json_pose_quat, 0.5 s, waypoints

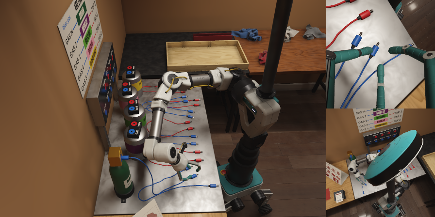R 439 105 86, -50 -4 -87, -15 99 3, 37, tips 0 -25 199, 22 13 199, -22 13 199. Base. Camera 770 676 1181, -22 -67 -70, -94 33 -2
{"arm": {"position": [0.439, 0.105, 0.086], "rotation": [0.257, 0.076, -0.963, 0.003], "gripper": 0.037, "thumb": [0.000, -0.025, 0.199], "index": [0.022, 0.013, 0.199], "middle": [-0.022, 0.013, 0.199]}, "base": [0.000, 0.000, 0.000]}

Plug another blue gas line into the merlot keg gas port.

{"arm": {"position": [0.433, 0.106, 0.042], "rotation": [0.276, 0.025, -0.961, 0.007], "index": [0.021, 0.013, 0.199], "middle": [-0.021, 0.012, 0.199]}}
